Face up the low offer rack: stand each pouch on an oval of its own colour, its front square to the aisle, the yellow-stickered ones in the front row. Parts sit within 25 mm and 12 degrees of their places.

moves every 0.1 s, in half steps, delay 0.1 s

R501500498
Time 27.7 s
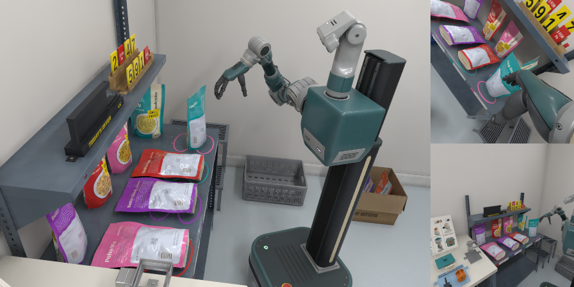C534 R528651568500600500404500471096t515488623i521606624m504606625r487607622l472604602e589665611

R501496498
R501490498e503494499
R501480498e503484499
R501472498e504474498
R501464498e504466498
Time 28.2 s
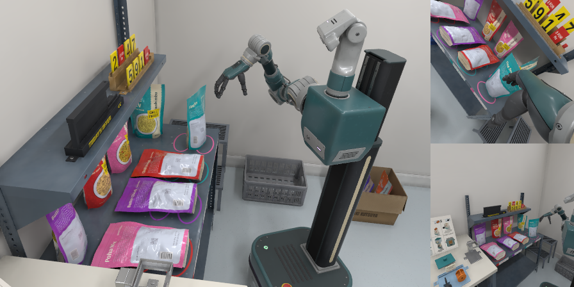C534 R528650568501600500404500471096t515488623i521606624m504606625r487607622l472604602e589663611

R501454498e501458498
R502446497e497452501
R502442497e494448501
R501446498e497450501
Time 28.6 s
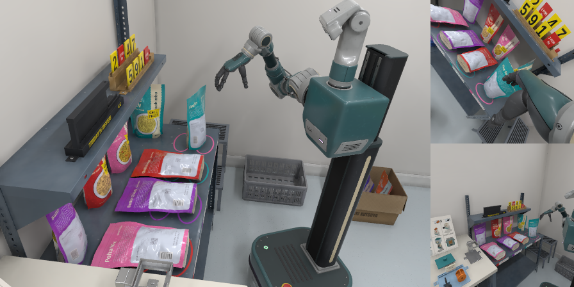C534 R528641568501600500404500471096t515488623i521606624m504606625r487607622l472604602e589654611

R500452500e500456500
R501458498e503462499
R501460498e504464498
R502458497e504460498
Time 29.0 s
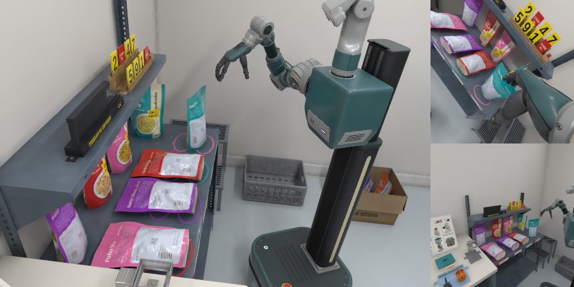C534 R528631568501600500404500471096t515488623i521606624m504606625r487607622l472604602e588644612

R501458498e504460498
R501458498e504462498
R501456498e501460498
R499454497e501458498
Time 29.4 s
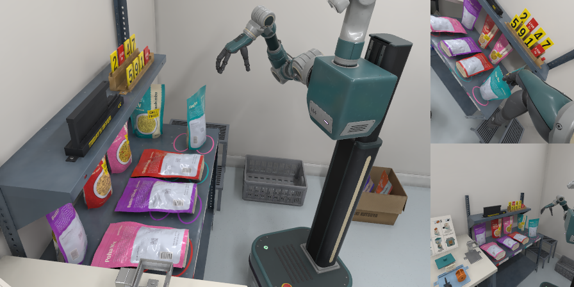C534 R528622568501600500404500471096t515488623i521606624m504606625r487607622l472604602e588636612

R499452497e501456498
R501452498e503456499
R502458497e506462499
R502458497e503460499
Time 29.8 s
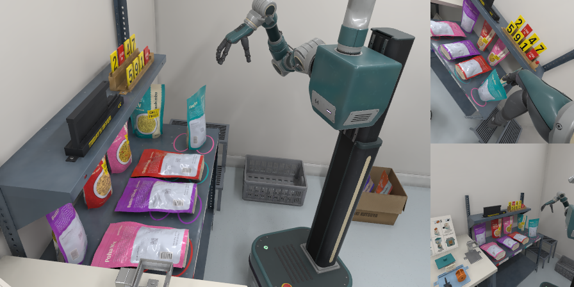C534 R528613568501600500404500471096t515488623i521606624m504606625r487607622l472604602e588627612

R501458498e503462499
R501458498e503462499
R501460498e504464498
R502458497e504462498
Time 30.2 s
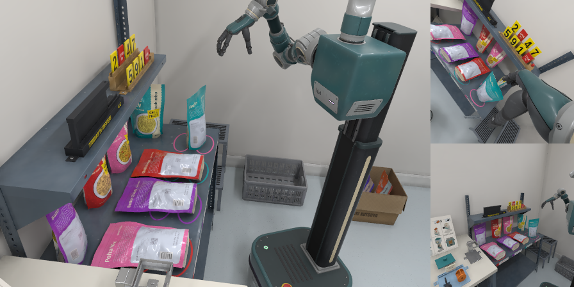C534 R528605568501600500404500471096t515488623i521606624m504606625r487607622l472604602e588618612

R502454497e501460498
R501456498e503460499
R501458498e504462498
R501456498e504460498
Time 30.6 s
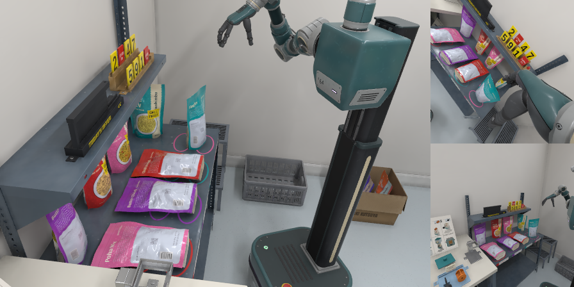C534 R528596568501600500404500471096t515488623i521606624m504606625r487607622l472604602e588610612

R502452497e503456499
R502456497e503460499
R501460498e504464498
R501468498e510470495
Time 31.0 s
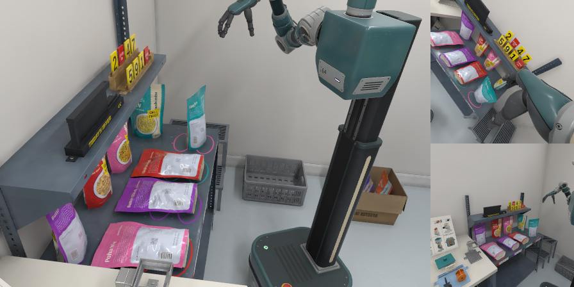C534 R528587568501600500404500471096t515488623i521606624m504606625r487607622l472604602e588601612

R501476498e512476496
R502486497e509488496
hold
hold
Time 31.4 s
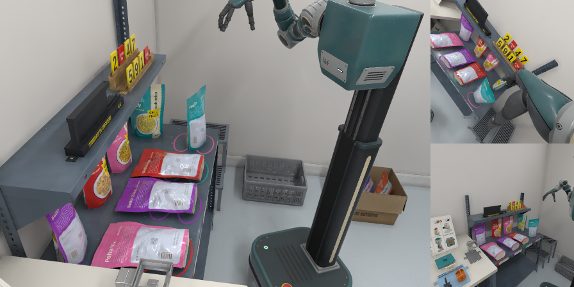C534 R528583568501600500404500471096t515488623i521606624m504606625r487607622l472604602e589596611

hold
B501500497
B503499486
B507498469
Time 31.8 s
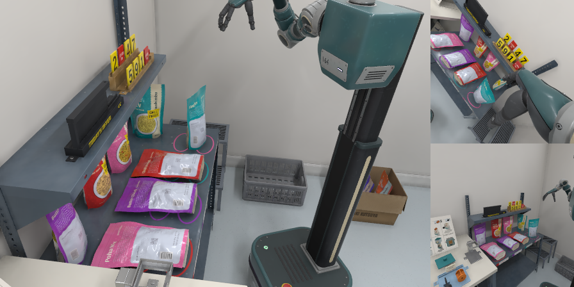C534 R528582568501600500404500471096t515488623i521606624m504606625r487607622l472604602e589595611

B511496451
B515495437
B517494429
R499500497 B518494426
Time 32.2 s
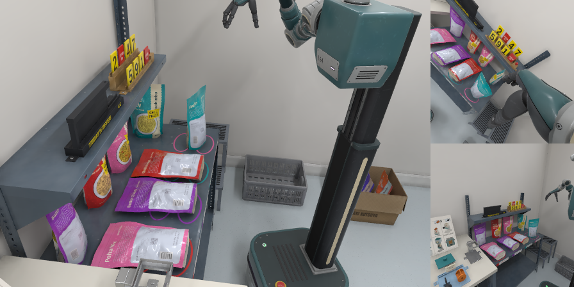C534 R533582578500600500402500483096t515488623i521606624m504606625r487607622l472604602e599595614

B517494428
B515494435
B512495447
B508497463
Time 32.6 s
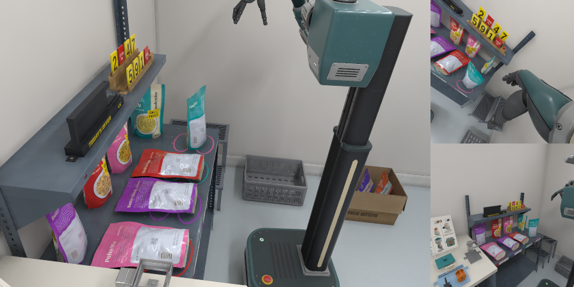C534 R543582594500600499400500503096t515488623i521606624m504606625r487607622l472604602e615595616

B504499481
hold
hold
hold
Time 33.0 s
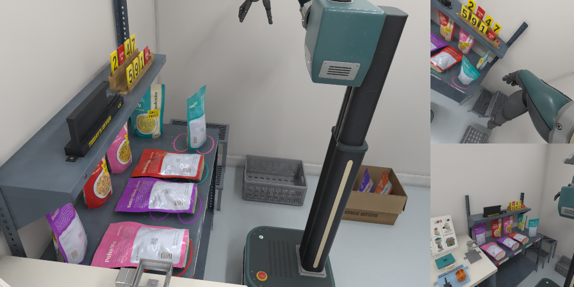C534 R548582600500600499400500510096t515488623i521606624m504606625r487607622l472604602e621595616

hold
hold
Rt500498500i500503499m500501500
Rt500492496i500510495m500506497r500503499l500501499
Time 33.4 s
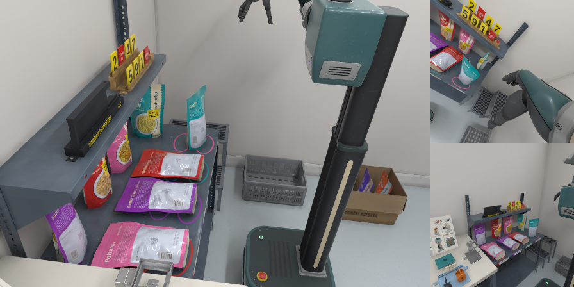C534 R548582599500600499400500509096t515488623i521606624m504606625r487607622l472604602e621595616

Rt499485491i500518489m500514491r500509495l499506496
Rt501481487i500519487m500516489r500518488l498513490
Rt501484487i500516486m500516487r500519486l498516486
Rt502490492i500509491m500511491l498515486
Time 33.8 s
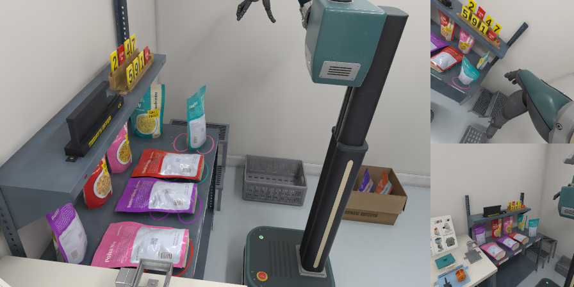C534 R548582599500600499400500509096t515473615i521621617m504619617r487616616l471610598e621595616

Rt499496496i500504495r500507494l499509490
Rt499499499m500503498r500503497
Rl499504496
Rl499503496
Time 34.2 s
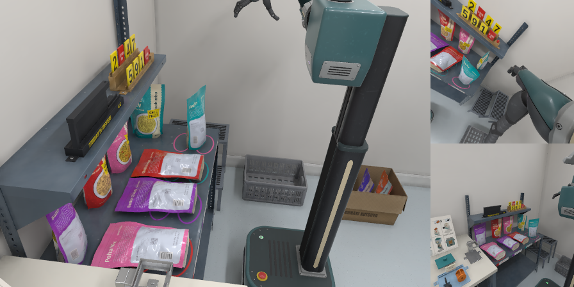C534 R548582599500600499400500509096t515464607i521629607m504630609r487630605l470622587e621595616

R498500496
R494502494497500501500
R488504493e494508499
R484506492496500500500e488510500
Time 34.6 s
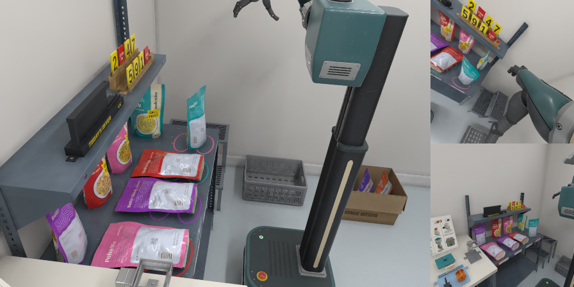C534 R548582599500600499400500509096t515464607i521630607m504630608r487631604l469625583e621595616

R480506490496502500500e485510502
R477508488493502500500e486510501
R473510486492502502500e482512498
R470512484492500502500e478512498
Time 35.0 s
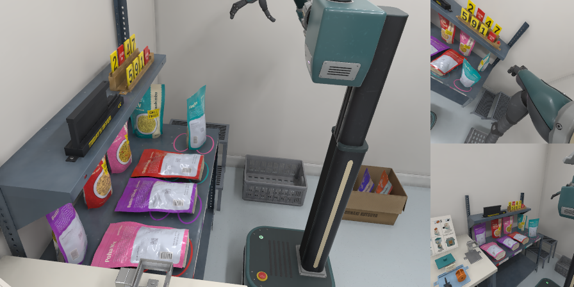C534 R543584598500600495401501510096t515464607i521630607m504630608r487631604l469625583e617596617

R465512481492502502500e476512501
R461512479491502499500e472510504
R458514477491502499500e467510503
R456516473491502499500e466510502
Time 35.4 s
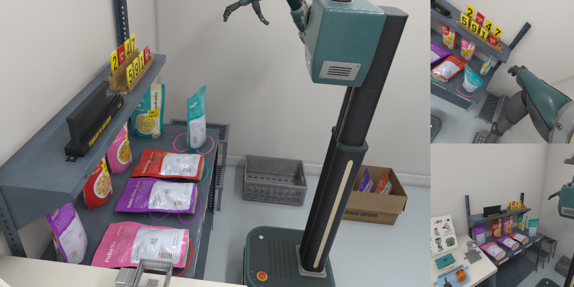C534 R536587594500599489401501511096t515464607i521630607m504630608r487631604l469625583e612598618

R455518470490502501500e467510501
R453518469489502498500e464510501
R453520466489502498500e462508500
R450520462491502499500e461508499
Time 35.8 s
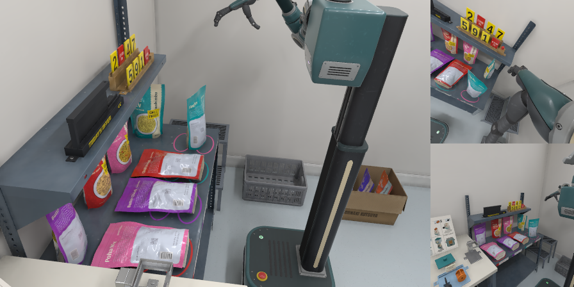C534 R527590589501598482401503512096t515464607i521630607m504630608r487631604l469625583e605599619

R451520461494502499500e460506501
R452520459494502499500e458502500
R453522457495504497500e458500500
R454524456495504497500e458498500
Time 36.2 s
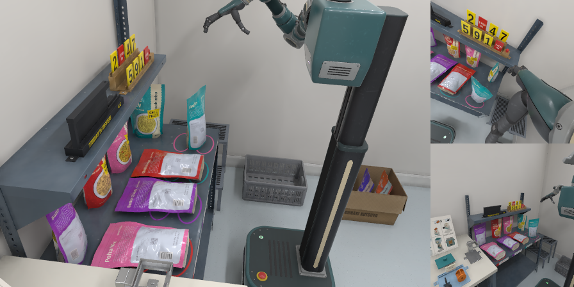C534 R517594581502597477401505512096t515464607i521630607m504630608r487631604l469625583e596598620

R454526456497504498500e460496501
R456528457499504497500
R460528459499504497500
R463530461499506497500e467488501
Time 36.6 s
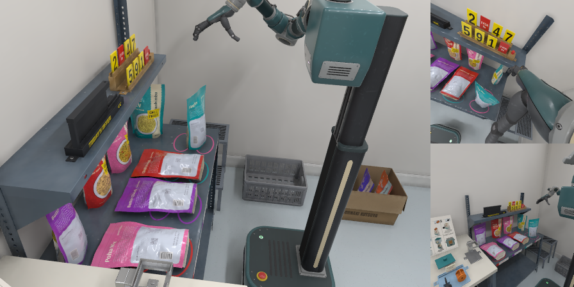C534 R507600573505597475401509515096t515464607i521630607m504630608r487631604l469625583e587596620

R467532461502506497500e469480505
R470532465504506498500e472474507
R472534469506506499500e474476505
R475536475506506499500e476474504
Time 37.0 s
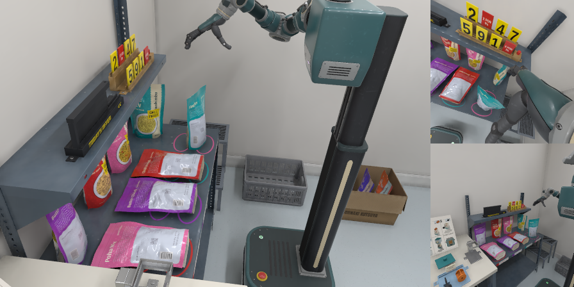C534 R500606566506597476402511518096t515464607i521630607m504630608r487631604l469625583e579593621

R478536479506506499500e478472505
R482536484507508500500e481472505
R484536488507508500500e484468507
R486536492508508498500e484470507
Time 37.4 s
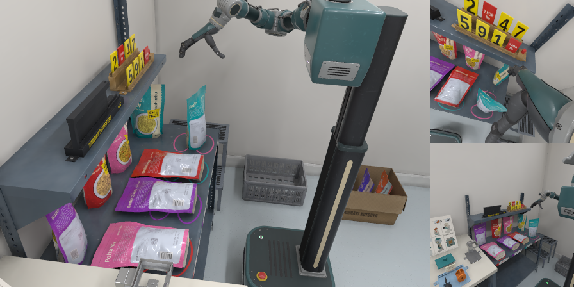C534 R495613562507598480403511523096t515464607i521630607m504630608r487631604l469625583e574588621

R488534497508508498500e485472505
R490534501509508501500e488472504
R492532505509506501500e491474504
R496532507509506501500e494474506
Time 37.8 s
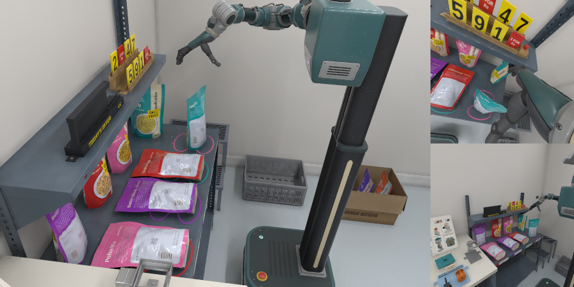C534 R492621561507599485405511529096t515464607i521630607m504630608r487631604l469625583e570583622

R496530510509506501500e493478503
R498528511508506502500e499474506
R500524512506506501500e498478503
R502522513506506501500e500478504
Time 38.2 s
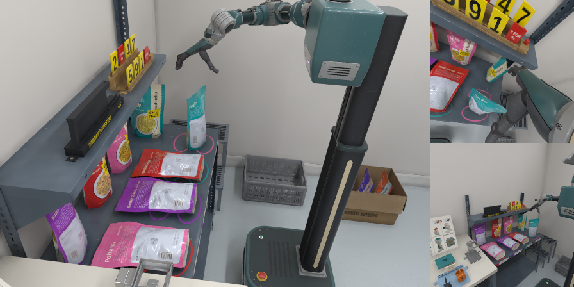C534 R491627564506599491406509533096t515464607i521630607m504630608r487631604l469625583e568578623

R501522514507506500500e498484503
R502518513507506500500e498484503
R502516513e501486503
R503512511504504500500e502486504
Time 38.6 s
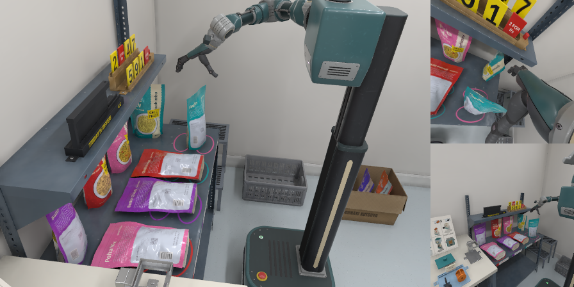C534 R491632567505600495408507538096t515464607i521630607m504630608r487631604l469625583e567574623

R504510509e503492502
R502506504503502502500e502494501
R502506504e505494503
R502504501
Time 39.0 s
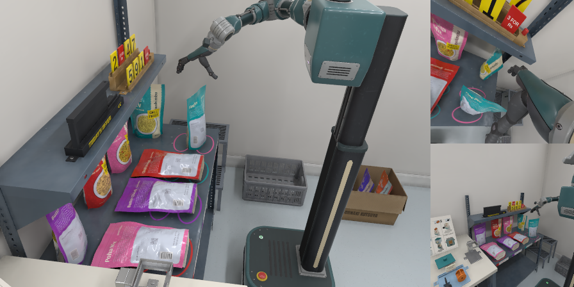C534 R491634570505600497408506540096t515464607i521630607m504630608r487631604l469625583e567573623

hold
hold
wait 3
R503498495
hold
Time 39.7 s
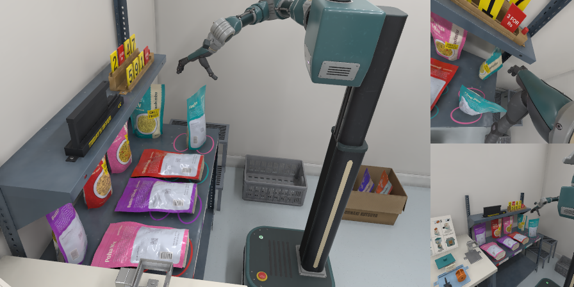C534 R491635570505600498408505540096t515464607i521630607m504630608r487631604l469625583e567572623

R503498495
hold
hold
R504516498502500501500t500502502i500498502m500498502r500498502l501499502
R503538495504498505500t500507506i500493506m500492506r500493506l502494507
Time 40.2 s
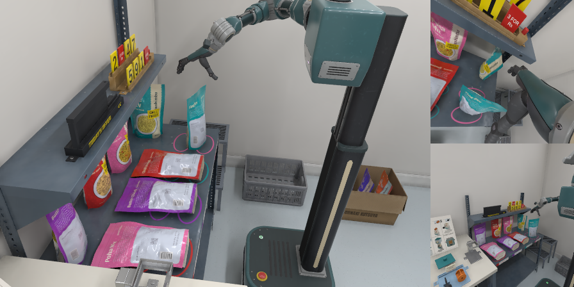C534 R491635570504600498408505540096t515464607i521630607m504630608r487631605l469625583e567572623

R504566493505498508500t500512510i500488510m500488510r500488510l503491510
R504584493505496510500t500511508i500487509m500488509r500488509l502491509
R506592494505496510500t500508505i500487509m500488508r500488508l501491508
R506592494504498509500t500505502i500488507m500488507r500488507l500490508
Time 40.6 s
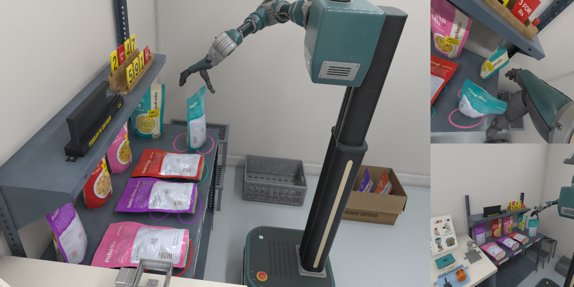C534 R491649569499600501407499538096t515476616i521616618m504617619r487618615l472615594e567577622

R508584495503500507500t500503501i500488506m500488505r500488506l500490508e493532489
R508576495t500503502i500487504m500488503r500489503l500490507e490526489
R504556498t500505503i500490502m500489501r500489501l500490506
R504540498t500508505i500493501m500494501r500495500l500492504
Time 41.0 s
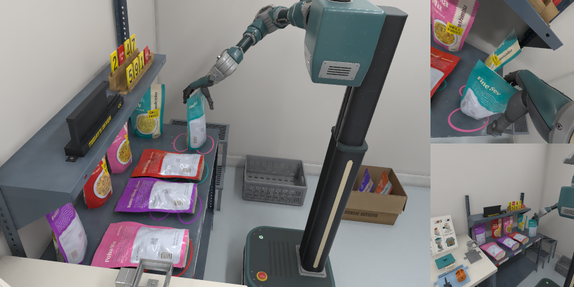C534 R492665568496600502407495537096t515481619i521600625m504602625r487603622l472602603e565584620

R503520499t500507504i500496500m500495500r500495500l500496502
Rt500510503m500496500r500496500l501498501
Rt500512502m500497500
Rt500506502i500499500
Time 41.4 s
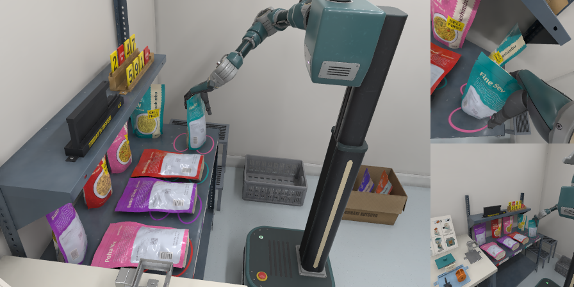C534 R492669568496600502407495538089t515491624i521595625m504595625r488596621l472596606e564587619

Rt500508502i500494501m500497500
Rt500506499i500490500m500489500r500488500l498496501
Rt499513500i501483500m500488501r499484500l497497501
Rt499528500i503493502m499491502r499486501l499496501
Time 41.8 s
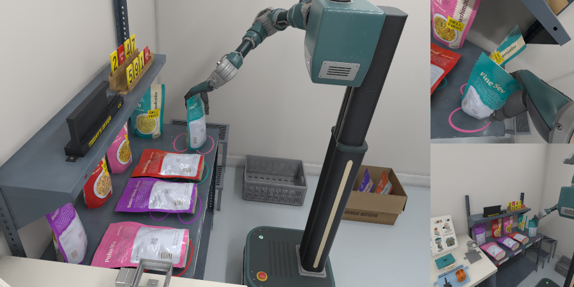C534 R492669568496600502407495537070t515502626i521586626m504587625r487588622l472593608e564587619

Rt501536497i502493502m499491502r500489501l501494501
Rt503535494i500493501m500490501r500489500l502493501
Rt505533490i499490500m500489500r501488499l501494501
Ri499490500m501488499l501496501
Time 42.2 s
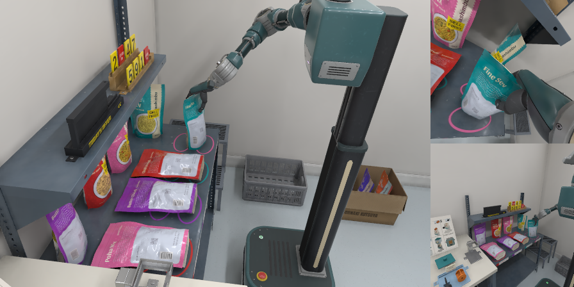C534 R492669568496600502407495537026t516536624i523578628m503576628r487573622l472586609e564587619

Ri499489500m501488498
Ri499488500m501487498
Ri499487499m500490498
Ri499485497r500498500
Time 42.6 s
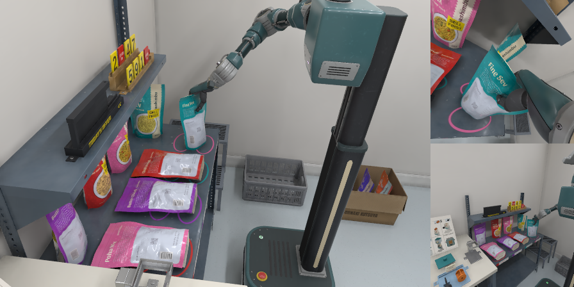C534 R492669568496600502407495537010t518544622i522571629m504567628r488567622l473583610e564587619

Rt501514494i499485497
Ri499486497
hold
hold
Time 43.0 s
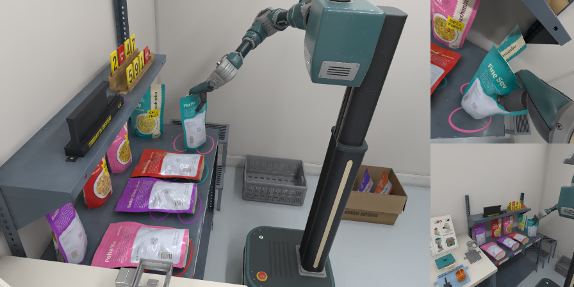C534 R492669568496600502407495537005t517544622i521564628m504564627r488566622l473583610e564587619

R501488498498498499500
R501476498496498495500
R498460499493500489500
R497446501493498484500
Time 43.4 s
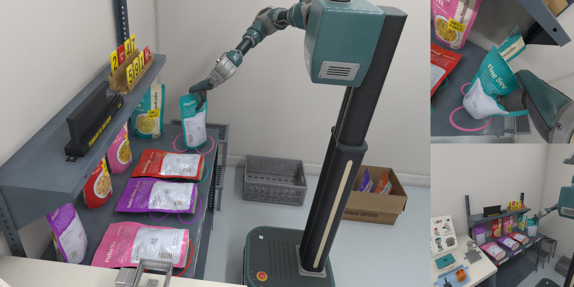C534 R492667568498600500407498537005t517544623i521564628m504563627r488565622l473583610e565586619

R498444503494488482500
R499452509495476485500
R500468519497460489500
R499482528499446494500
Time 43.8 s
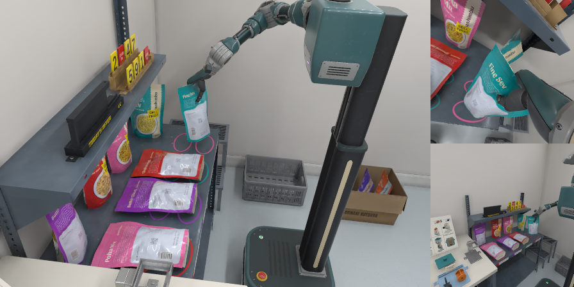C534 R492658570510600497404510526004t517544622i521564628m504563627r488565622l473583610e566579621

R500492531500436500500
R502496532499432502500
R502498532499432502500e522470511
R502498532499436502500e510472506
